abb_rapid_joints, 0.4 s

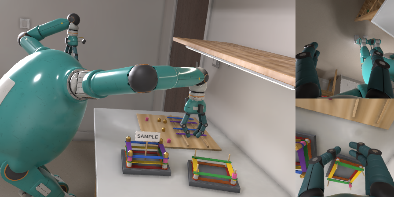R joints 106 116 -77 106 106 -84 28, 427 -493 101, 5 0 -100, 97 -22 5, 20, tips 0 -18 145, 12 18 146, -12 18 146. L joints 138 128 -68 130 -52 115 -48, 264 390 236, 0 -1 -100, 0 -100 1, 126, tips 0 75 145, 12 -74 147, -12 -74 147. Torso joints 353. Base. Camera -450 -1351 537, 58 78 -25, 82 -57 11
T_ROB_R: MoveAbsJ [106.3,116.1,-77.3,106.1,105.7,-83.6,28.3], vmax, fine, tool0;
T_ROB_R: g_MoveTo 19.6;
T_ROB_R: Set_thumb [0.0,-18.4,145.0];
T_ROB_R: Set_index [11.5,18.3,146.0];
T_ROB_R: Set_middle [-11.5,18.3,146.3];
T_ROB_L: MoveAbsJ [137.9,127.6,-67.9,130.4,-52.0,115.1,-48.5], vmax, fine, tool0;
T_ROB_L: g_MoveTo 126.1;
T_ROB_L: Set_thumb [0.0,75.1,145.4];
T_ROB_L: Set_index [11.5,-74.0,146.6];
T_ROB_L: Set_middle [-11.5,-74.0,146.6];
Set_torso [353.4];
Set_base [0.0,0.0,0.0];

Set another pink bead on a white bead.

T_ROB_R: MoveAbsJ [106.3,106.8,-72.6,114.7,104.0,-84.8,46.6], vmax, fine, tool0;
T_ROB_R: g_MoveTo 20.0;
T_ROB_R: Set_thumb [0.0,-17.7,145.1];
T_ROB_R: Set_index [11.5,18.2,146.0];
T_ROB_R: Set_middle [-11.5,18.6,146.2];
T_ROB_L: MoveAbsJ [137.9,127.6,-68.0,130.4,-52.0,115.1,-48.5], vmax, fine, tool0;
Set_base [0.1,0.2,0.0];
